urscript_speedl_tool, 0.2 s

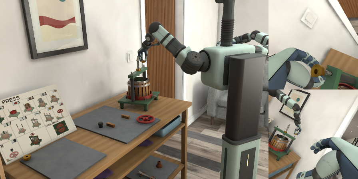R 636 286 1819, -64 74 -20, -76 -57 33, 60, tips 12 3 105, 20 75 105, 6 76 105, -8 34 55. L 52 339 1804, -1 100 0, 62 0 -78, 27, tips 13 -18 104, 19 -57 106, 5 -59 105, -8 -36 47. Base. Camera 643, -1 30 95, 100 5 0

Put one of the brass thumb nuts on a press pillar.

speedl(in_tool([0.000, 0.000, 0.000, 0.00, 0.00, 0.00]), a=5) # right
rq_move(63) # right
set_thumb([0.000, 0.000, 0.000]) # right
set_index([0.000, 0.000, 0.000]) # right
set_middle([0.000, 0.000, 0.000]) # right
set_ring([0.000, 0.000, 0.000]) # right
speedl(in_tool([0.024, 0.004, 0.041, 0.00, 0.00, 0.00]), a=5) # left
rq_move(216) # left
set_thumb([0.000, 0.000, 0.000]) # left
set_index([0.000, 0.000, 0.000]) # left
set_middle([0.000, 0.000, 0.000]) # left
set_ring([0.000, 0.000, 0.000]) # left
set_base([0.000, 0.000, 0.00])
